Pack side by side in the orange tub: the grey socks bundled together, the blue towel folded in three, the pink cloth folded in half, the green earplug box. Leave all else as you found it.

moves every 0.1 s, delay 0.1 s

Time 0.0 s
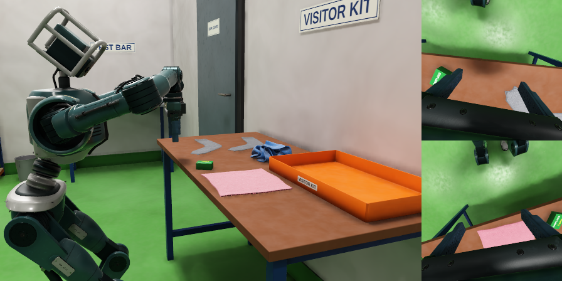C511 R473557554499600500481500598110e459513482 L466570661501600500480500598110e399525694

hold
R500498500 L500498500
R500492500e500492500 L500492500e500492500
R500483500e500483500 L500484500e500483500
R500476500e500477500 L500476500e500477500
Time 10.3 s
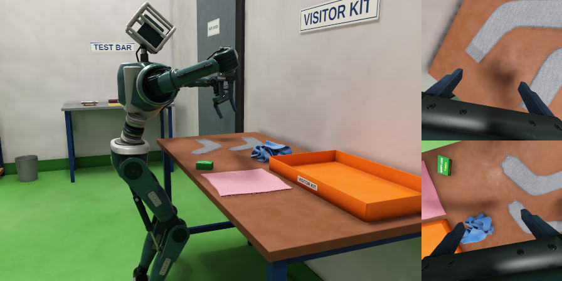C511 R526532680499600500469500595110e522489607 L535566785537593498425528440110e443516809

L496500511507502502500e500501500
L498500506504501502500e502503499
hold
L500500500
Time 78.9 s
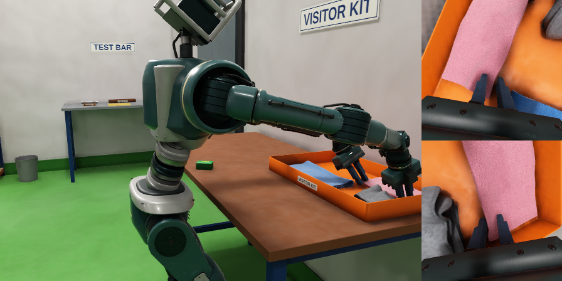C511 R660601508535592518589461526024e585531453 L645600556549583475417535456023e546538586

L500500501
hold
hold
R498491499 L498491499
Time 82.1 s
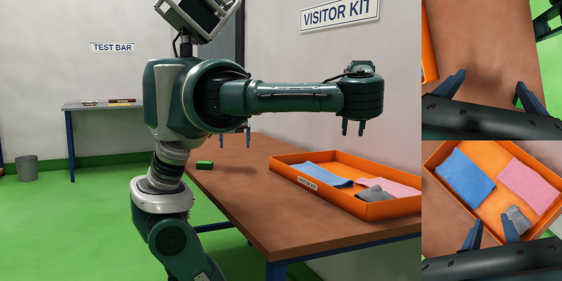C511 R616548516516588544595499468036e578511424 L528579610498593463400501508099e457515646

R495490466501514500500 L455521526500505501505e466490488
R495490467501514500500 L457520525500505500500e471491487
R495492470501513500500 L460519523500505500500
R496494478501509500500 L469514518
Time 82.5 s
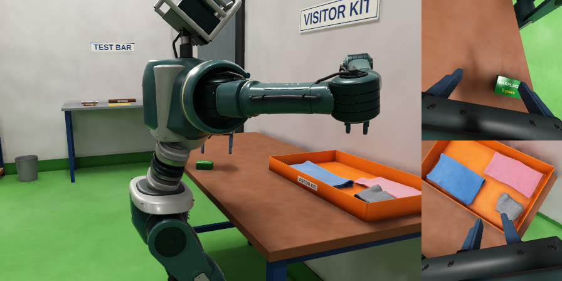C511 R613543500526587541585500447036e568510410 L507588622494593463401500516109e439509640

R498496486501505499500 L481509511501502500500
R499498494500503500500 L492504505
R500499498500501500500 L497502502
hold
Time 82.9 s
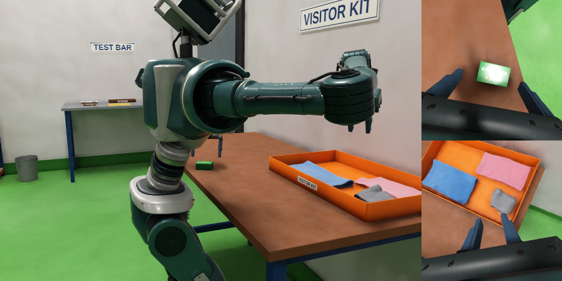C511 R612542495530587540581500441036e565510407 L500592626494593463402501518109e437507638

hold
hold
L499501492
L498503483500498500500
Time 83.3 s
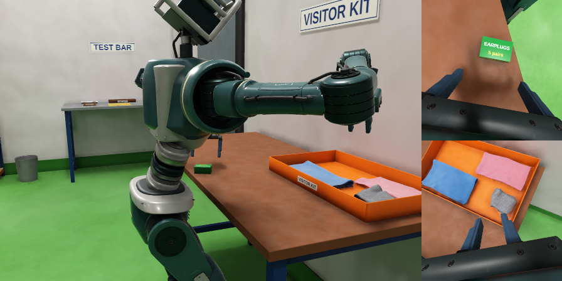C511 R612541495530587540581500441036e565510407 L500592627494593463402500518109e437507638

L496507473500497500500
L495511468500497500497
L496517472499497500500
L497520481499498500497
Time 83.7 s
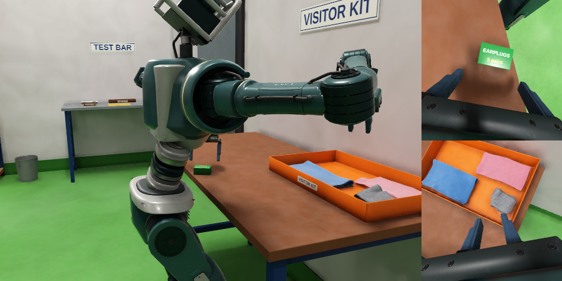C511 R612541495529587540581500441036e565510407 L498595617495593464401500515106e436506638

L498518490
L499512496500500500497
L500506499
hold
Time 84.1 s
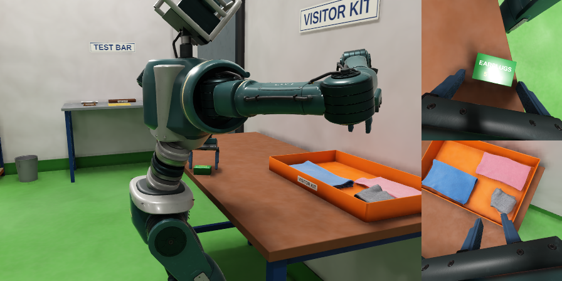C511 R612541495529587540581500441036e565510407 L497602611495593463401500513100e439508639

hold
L500500500500500500497
hold
L500500500500500500497
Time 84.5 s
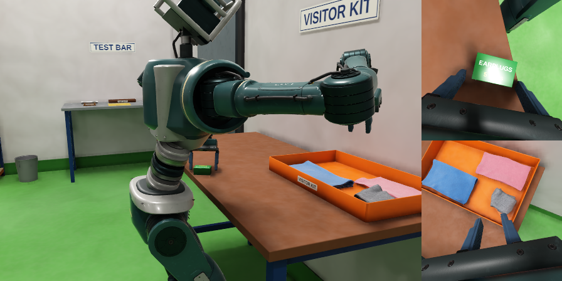C511 R612541495529587540581500441036e565510407 L498603611495593463401500513097e439508639

hold
L500500500500500500497
hold
L500500500500500500497
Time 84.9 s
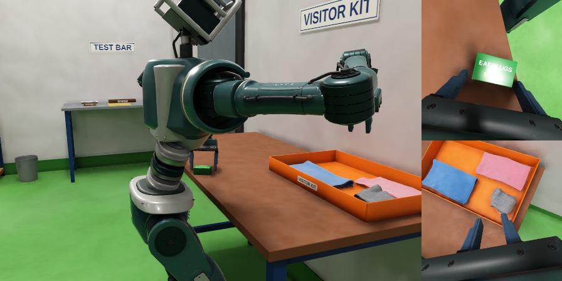C511 R612541495529587540581500441036e565510407 L498603611495593463401500513091e439508640

hold
L500500500500500500497
hold
L500500500500500500497
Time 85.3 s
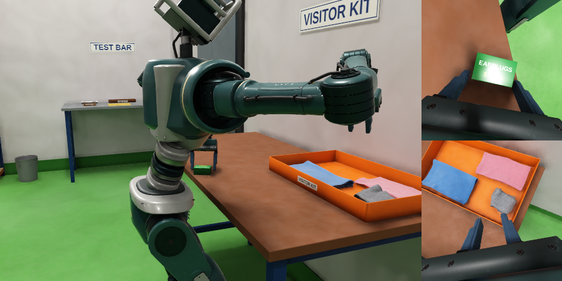C511 R612541495529587540581500441036e565510407 L497603611495593463401500513085e439508640

hold
L500500500500500500497
hold
L500500500500500500497
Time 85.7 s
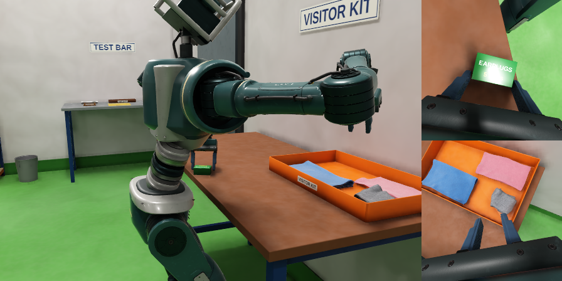C511 R612541495529587540581500441036e565510407 L497603611495593463401500513079e439508640

hold
L500500500500500500497
hold
L500500500500500500497
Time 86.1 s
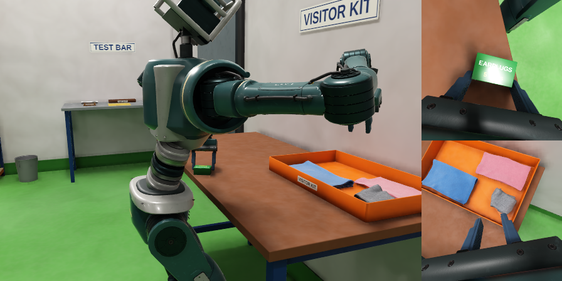C511 R612541495529587540581500441036e565510407 L497603611495593463401500513073e439508640

hold
L500500500500500500497
hold
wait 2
L502493499
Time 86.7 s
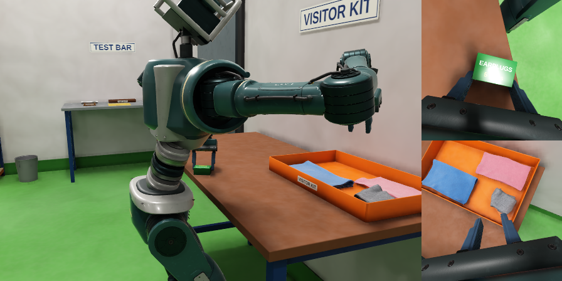C511 R612541495529587540581500441036e565510407 L497603611495593463401500513069e439508640

L505484497
L508471495
L512461492
L519461487500499500500
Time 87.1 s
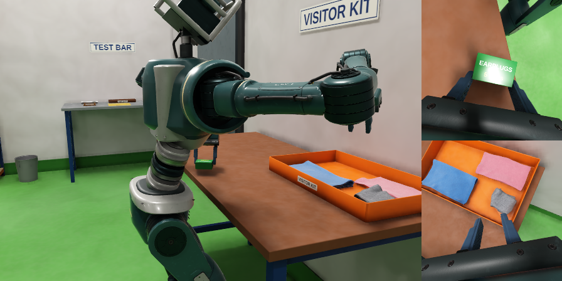C511 R612541495530587540581500441036e565510407 L501591609495593463401500513069e437506638

L526467483500498500500
L534478478500497500500
L540488474500496500500
L545495471500495500500
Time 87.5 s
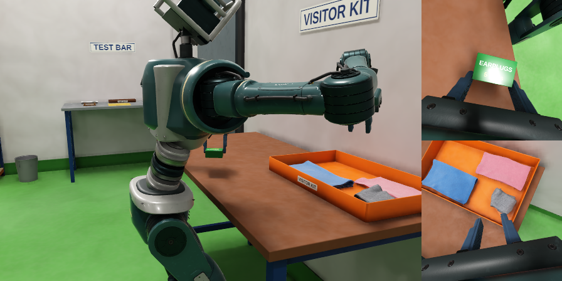C511 R612541495530587540581500441036e565510407 L512582602496593463400500510069e442509641

L547498471500495500500
L547499470500495500500
L547498470500495500500
L547498470500494500500e559516501
